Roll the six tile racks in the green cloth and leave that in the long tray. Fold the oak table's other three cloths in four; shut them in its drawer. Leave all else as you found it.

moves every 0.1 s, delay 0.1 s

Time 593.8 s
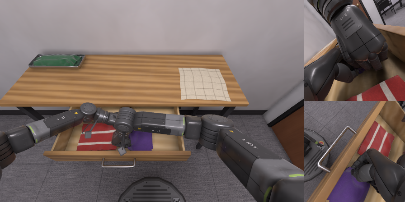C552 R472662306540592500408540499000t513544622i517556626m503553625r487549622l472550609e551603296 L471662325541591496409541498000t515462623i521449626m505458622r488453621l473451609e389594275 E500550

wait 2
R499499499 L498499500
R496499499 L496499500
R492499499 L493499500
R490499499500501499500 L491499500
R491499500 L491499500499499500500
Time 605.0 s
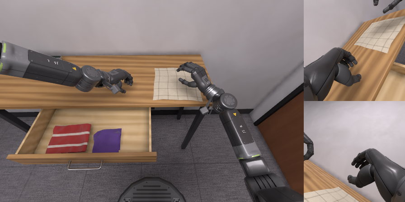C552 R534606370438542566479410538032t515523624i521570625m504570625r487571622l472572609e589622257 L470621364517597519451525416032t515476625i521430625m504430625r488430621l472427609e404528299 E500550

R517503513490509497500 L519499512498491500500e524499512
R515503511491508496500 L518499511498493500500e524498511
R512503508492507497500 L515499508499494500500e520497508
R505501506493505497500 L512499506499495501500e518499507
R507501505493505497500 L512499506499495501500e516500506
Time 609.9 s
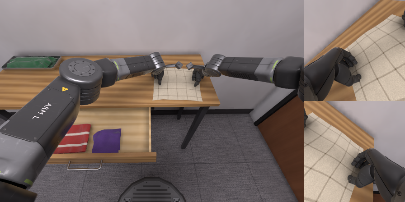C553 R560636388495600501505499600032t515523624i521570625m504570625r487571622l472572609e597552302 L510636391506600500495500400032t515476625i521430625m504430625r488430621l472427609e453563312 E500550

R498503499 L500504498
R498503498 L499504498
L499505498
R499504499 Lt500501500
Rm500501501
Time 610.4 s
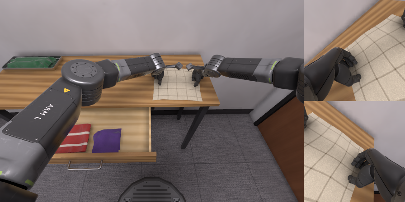C552 R560636389495600502505499600032t514523624i521570625m504570625r487571622l472572609e597553303 L511637391506600501495501400032t515476624i521430625m504430625r488430621l472427609e454564312 E500550

Rt501500501
Lm501499501
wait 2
Rt502500500
hold
Rm501502501
hold
Rt501505500i500495500m500496500r500495500l500495500 Lt500496500i500504500m500504500r500504500l500505500
Rm500495500 L499504499
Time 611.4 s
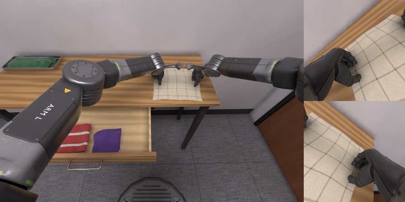C552 R560636389495600501505499600032t514523624i521570625m504570625r487571622l472572609e596553303 L511637392506600501495501400032t515476624i521430625m504430625r488430621l472427609e454564312 E500550

R499503498t501505500i500495500r500495500l500495500 Li500504500m499504500r500504500l501505500
Rt501505500i500495500m500495500r500495500l500495500 L499503499t500496500i500504500m499504500r500504500l501505500
Rt501505500i500495500m500495500r500495500l500495500 Lt500496500i500504500m500504500r500504500l500505500
Rt501505500i500495500m500495500r500495500l501495500 Lt500495500i500504500m500504500r500504500l500505500
Rt500506500i500494500m500495500r500495500l501495500 Lt500495500i500505500m500504500r500504500l500505500
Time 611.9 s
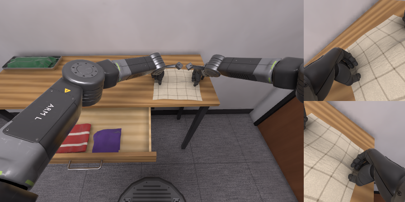C552 R560636389495600501505499600018t515528625i521561626m504561625r487562622l472563609e597553303 L511636391506600500495500400021t515473624i521437625m504437625r488437621l472436609e454564312 E500550

Rt500506500i500494500m500495500r500495500l500495500 Lt500495500i500505500m500504500r500504500l500505500
Rt500506500i500494500m500495500r500495500l500496500 Lt500495500i500505500m500504500r500504500l500505500
Rt500507500i500494500m500495500r500495500l500495500 L498504500t500494500i500505500m500504500r500504500l500505500
Rt500507499i500494499m500495500r500495500l500495500 Lt500494500i500505500m500504500r500504500l500505500
R501503500t500508499i500493498m500495500r500495500l500495500 Lt500494500i500505500m500504500r500505500l500505500
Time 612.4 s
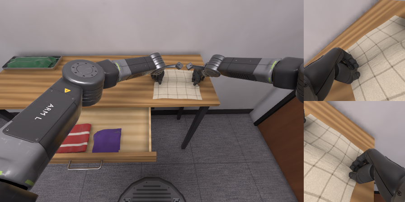C552 R560636389495600501505499600004t515535625i521553626m504554625r487554622l472556609e597553303 L511636391506600500495501400009t515467625i521444625m504443625r488443621l472444609e454564312 E500550

Rt500507499m500495500r500494500l500495500 Lt500494500i500505500m500504501r500505500l500505500
Rt501502499m500495500l500495500 L498503499t500498499i500506499m500505500r500505500l500504500
R500503499t501510497m500498499 Li500506499m500505500r500505500
Rt502522492i499490496m500496497 Lm500505500r500505500
Rt504532486i498484493m500494496 Lt500497500i500501500m500500501
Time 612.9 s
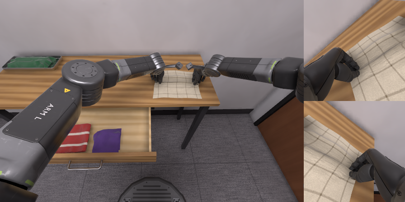C552 R560636389495600501505499600000t514537625i521550625m504549625r487547622l472549609e597553303 L511636391506600500495501400000t515465625i521451625m504450625r487451622l472450609e454564312 E500550

Rt505534484i498482492 L499504498t501485496i499506498m500502499
Rm501493496 Lt503473490i498512495m501504497
Lt504466485i497517492m501507496
R501503499t505530485m501493497 L498503499
Li498518492
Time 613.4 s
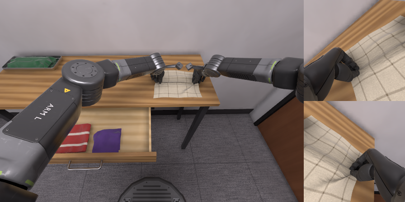C552 R560636389495600501505499600000t514542624i520552626m504548624r487547622l472548609e597553303 L511636391506600500495501400000t515463625i522451625m505453624r488453622l472451609e454564312 E500550

Lt503467484m500506497
Rt505530485i499480491 L499504499
hold
R501504499 Li497518491
hold
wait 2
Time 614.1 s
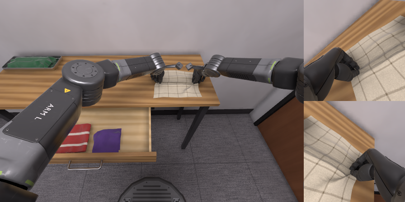C552 R560636389495600502505499600000t514542624i521552626m504548624r487547622l472548609e596553303 L511636391506600500495501400000t515462625i521450626m504454623r488453622l472451609e454564312 E500550

hold
R501503498
hold
hold
Rm501493496 L498503499
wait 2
R501502499 L498502499
R501501499 L498501499
R502497499499501500500 L497497499501500501500e495503500
R502493498 L497493499e494502500
R501488498 L497488499e494500501
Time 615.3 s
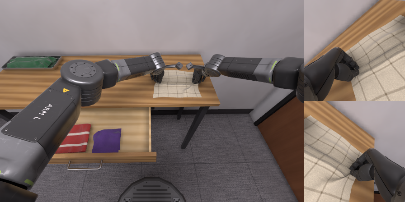C553 R560636388495600500506500600000t514543624i521552626m503548625r487547622l472548609e597552302 L510636391505600501495501400000t515461624i521450626m504454623r488453622l472451609e453564312 E500550

R500484498 L498483498i498520491e494496501
R499479498 L498479498e493495501
R500475498 L498476498
R500473498 L498473497
R500471498 L498471497
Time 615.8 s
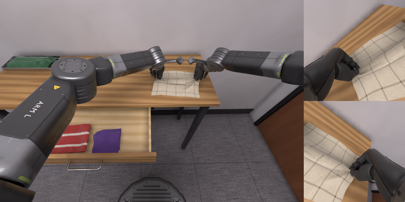C553 R560626388495600501506500600000t514543624i521552626m503548625r487547622l472548609e599547300 L510626390505600501495501400000t515460624i522449626m504457622r488453622l472451609e449561312 E500550

R499471497500499500500 L498470496500499500500
R499470497 L498471496
R500471497e504485495 L499471496
R499471496e502485497 L498472495
R499471496500499499500e503486496 L497471494500499500500
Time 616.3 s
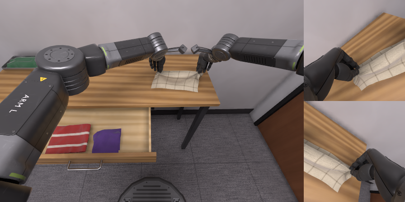C553 R560613387495600501505500600000t514543624i521552626m503548625r487547622l472548609e602540298 L510613389505600501496501400000t515460624i522449626m504457622r488453622l472451609e445553313 E500550

R498471495e503488495 L497471494
R499476495500499500500e503491496 L498476494
R499481496e502493497 L498482495
R499490497 L498490497
hold
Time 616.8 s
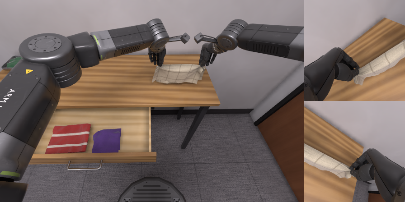C553 R560603385495600501504499600000t514543624i521552626m503548625r487547622l472548609e603535296 L510603387505600501497502400000t515460624i522449626m504457622r488453622l472451609e443547313 E500550

hold
hold
hold
hold
hold
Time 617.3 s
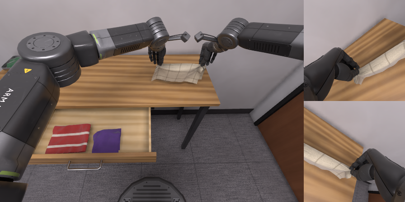C553 R560603385495600501504500600000t514543624i521552626m503548625r487547622l472548609e603535295 L510602387505600501497501400000t515460624i522449626m504457622r488453622l472451609e443547313 E500550

hold
hold
hold
hold
hold
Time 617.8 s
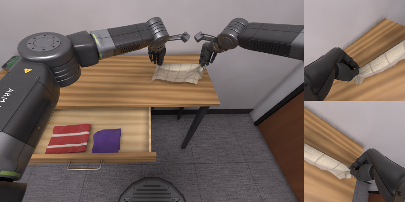C553 R560603385495600501504500600000t514543624i521552626m503548625r487547622l472548609e603535295 L510603387505600501497501400000t515460624i522449626m504457622r488453622l472451609e443547313 E500550

hold
hold
hold
hold
hold
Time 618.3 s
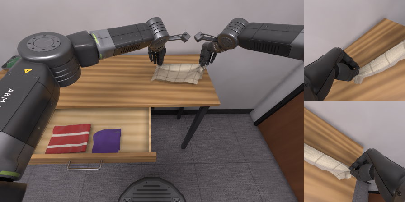C553 R560603385495600501504500600000t514543624i521552626m503548625r487547622l472548609e603535295 L510603387505600501497501400000t515460624i522449626m504457622r488453622l472451609e443547313 E500550

hold
hold
hold
R499498498 L498499498500499500500
R496498494 L495498493
R492497489500499500500 L491497488
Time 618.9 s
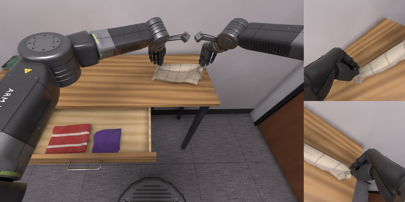C553 R559603385495600501504500600000t513543624i521552626m503548625r487547622l472548609e603535295 L509603386505600501498501400000t515460624i522449626m504457622r488453622l472451609e442547313 E500550

R485497481 L485496480
R481496476501498500500 L480497475500499500500e471492497
R478496474 L477497472e469491496
R477497474 L477497472499499500500e470493495
R477499474500499499500 L477499472499499500500e470496494
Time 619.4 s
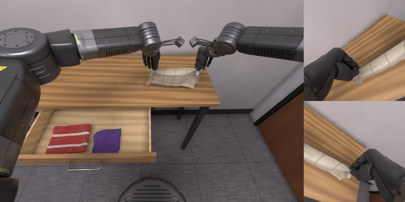C552 R552602376495600501502499600000t513543624i521552626m503548625r487547622l472548609e606533293 L502602377505600502499502400000t515460624i522449626m504457622r488453622l472451609e432545312 E500550

R477498475 L477499473e471496493
R476498476500499500500 L476499474e472494492
R475499476499499500500 L475499475499499500500e472496491
R474499476 L474500475
R472500476500499500500 L473500475
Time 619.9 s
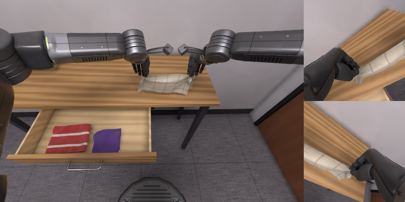C552 R540602364495600501500499600000t513543624i521552626m503548625r487547622l472548609e604531294 L490602363505600501501501400000t515460624i522449626m504457622r488453622l472451609e414542308 E500550

R471501476500499500500 L471501475500499500500
R470502476e486496509 L470501475
R470502477500499500500e485494509 L470502476499499500500
R471503478 L471503477
R473503480499499500500 L473504479
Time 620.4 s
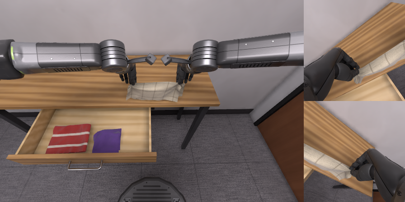C552 R526603353495600501499499600000t513543624i521552626m503548625r487547622l472548609e598529298 L476603352505600500502500400000t515460624i522449626m504457622r488453622l472451609e400543300 E500550

R475503482 L475504480
R478505484 L478505483e480501485
R481507486 L481506486e484501487
R484510487499500500500 L483510488499500500500e485503488
R485513489 L485513489498500500500
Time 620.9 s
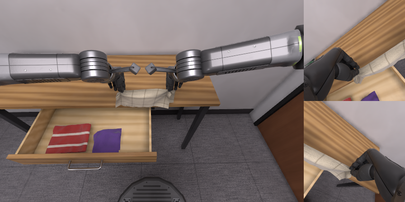C552 R517606346495600500498500600000t513543624i521552626m503548625r487547622l472548609e593530302 L467606345505600500502500400000t515460624i522449626m504457622r488453622l472451609e392543294 E500550

R487518490498500500500 L486518489498500500500
R488519491498499500500e488508508 L488519491498500500500
R492518493498499500500 L491518493
R495513496 L494514496498500500500
R498507498 L498506498
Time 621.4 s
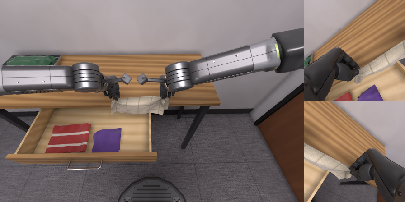C553 R511613342496600497497503600000t513543624i521552626m503548625r487547622l472548609e586533305 L461614341506600497502497400000t515460624i522449626m504457622r488453622l472451609e387547290 E500550

hold
R501500499
L500499499
hold
L500499499
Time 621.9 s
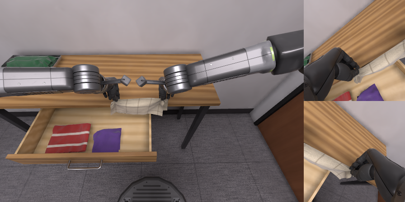C553 R510615342496600497497503600000t513543624i521552626m503548625r487547622l472548609e585534306 L461615341506600496502496400000t515460624i522449626m504457622r488453622l472451609e386548289 E500550

hold
R502499499 L502499499
R503499499
hold
hold
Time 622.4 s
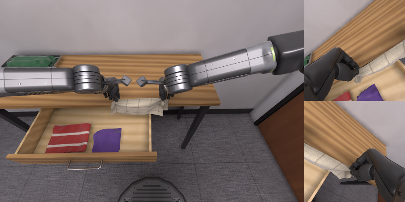C553 R511615342495600497497503600000t513543624i521552626m503548625r487547622l472548609e586534306 L461615341506600496502496400000t515460624i522449626m504457622r488453622l472451609e386548290 E500550

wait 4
R500502501499501501500 L500502501
R500505503498501501500 L500505503499500501500
R500507507496501501500 L500507507497501501500
R500507510495500500500 L501507511496501500500
R501505515494500500500 L501505516495501500500
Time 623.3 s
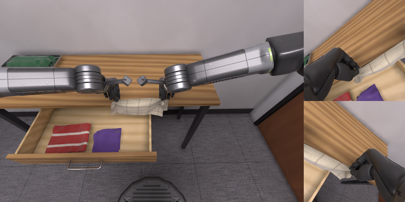C553 R511617343495600494498506600000t513543624i521552626m503548625r487547622l472548609e586536306 L461617342505600494502494400000t515460624i522449626m504457622r488453622l472451609e387549291 E500550

R501504518494500500500 L501504518495500500500e509497508
R501503519495500500500 L500502519495500500500e511496509
R501504518495499500500 L501503519495500500500
R500506517495499500500 L500506518495501500500
R500507517495500500500 L501507517495501500500
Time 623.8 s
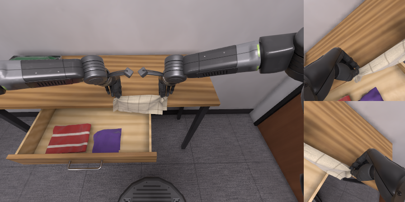C553 R511620352495598483498516599000t513543624i521552626m503549625r487547622l472548609e582539308 L461620351505599484501484401000t515460624i522449626m504457622r488453622l472451609e393549295 E500550

R500509516496500500500e491508504 L500509515495500500500
R501510515496500500500e490507504 L500510515496500500500
R501511515496500500500 L500511515496500500500
R501512515496500500500 L501512514496500500500
R500511515496500500500 L501511515496500500500
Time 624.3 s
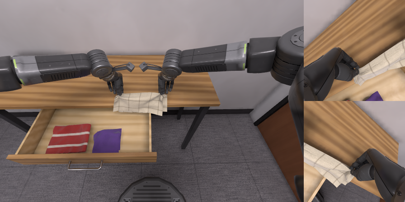C552 R511625359495597476498523597000t513544624i521553626m503549625r487547622l472548609e578543310 L461625358505597477500477403000t515460624i522449626m504457622r488453622l472451609e397551299 E500550

R501510516496500500500 L500510516496500500500
R501510516496500500500 L500510516496500500500
R501510516496500500500 L500510516496500500500
R501509516496500500500 L501509516496501500500
R500508516496500500500 L500508516496501500500
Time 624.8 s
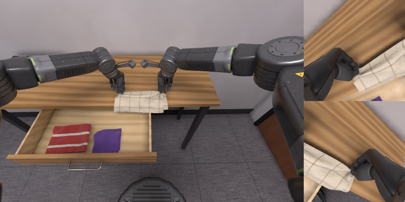C553 R510631367495595468497532595000t513544624i521553626m503549625r487547622l472548609e571551312 L461631367505595469500469405000t515460624i522449626m504457622r488453622l472451609e406556304 E500550

R501507516497500500500 L500507516497500500500
R501506515498500500500 L500506515498500500500
R501505515498500500500 L501504515498500500500
R501504515498500500500 L500503515498500500500
R500502512 L500502512
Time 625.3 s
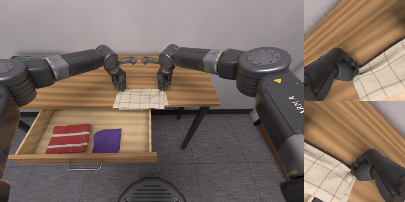C553 R511635375495593463497537593000t513544623i521553626m503549625r487547622l472548609e563557313 L461635374505593464499464407000t515460624i522449626m504457622r488453622l472451609e414560307 E500550

R501501509 L500501508
R501500504500500500500 L500499504500500500500
hold
hold
hold
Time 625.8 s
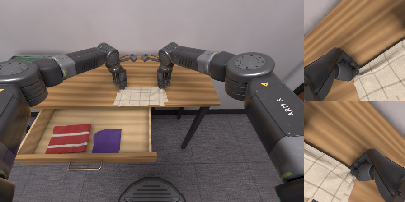C553 R511636378495592462497538593000t513544623i521553626m503549625r487547622l472548609e560559313 L461636378506593463499463407000t515460624i522449626m504457622r488453622l472451609e417561308 E500550

Lt504473487i498517492m501500500r500498500l500499500
Lt502489494i499504497m500490502r499491501l499493501
Lt501508499i500488500m500484502r499479502l499483501
Lt500516501i501484500m499481502r500484501l500481500
Lt500519502i500484499m499481502r501492499l501487499
L501499499t500511502r501495499l501494499
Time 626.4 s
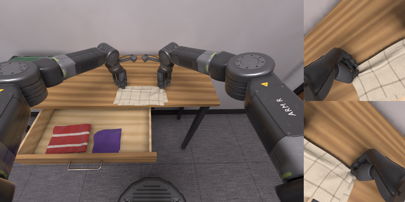C553 R511636378495592462497538593000t513544623i521553626m503549625r487547622l472548609e560559313 L461636378506593463499463407009t515465623i521440625m504442624r487437623l471436610e417561308 E500550

Lt500503501i500491500m500495501r500496499
hold
Lt500499500m500498502
Li500495502
Lm500497502
L501501500i501495502
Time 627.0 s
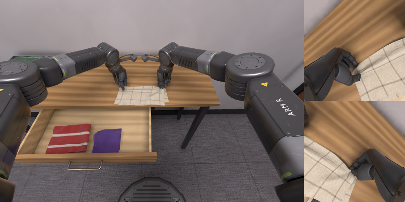C552 R511636379495593462497538593000t513547623i521553626m503547624r487547622l472548609e560559313 L461635378506593463499463407027t515475625i521432625m504433625r487431621l472430609e417561308 E500550

L501501501m500496501
L501502504
L501502507500500501500
L501502511
L501501513501500501500
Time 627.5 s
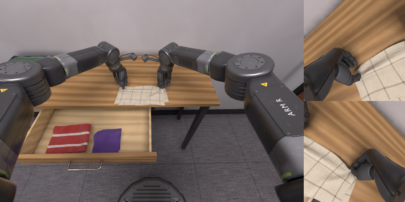C552 R511636379495593462497538593000t513547623i521553626m503547624r487547622l472548609e560559313 L461635381505593463500463407027t515475625i521432625m504432625r487431621l472430609e420562309 E500550

L500501515502500500500
L500495514505500500500i500494501e508497502
R500498499 L498484511509499500500
L498475505513499500500
L498471497517500500500i500503500m500502500
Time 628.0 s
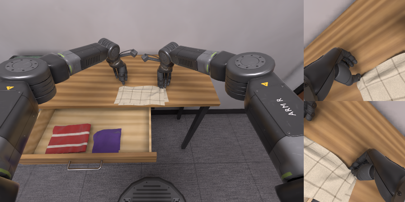C553 R511635378495592462497538593000t513547623i521553626m503547624r487547622l472548609e560559313 L460632387505596471501471404032t515475625i521427626m504429626r487431621l472430609e422560309 E500550

L499476485519501500500i500505499m500502499
L501482473520502500500m500502499
L502488463520502500500
L504491458520503499500e461496477
L508494458519504499500e468504479
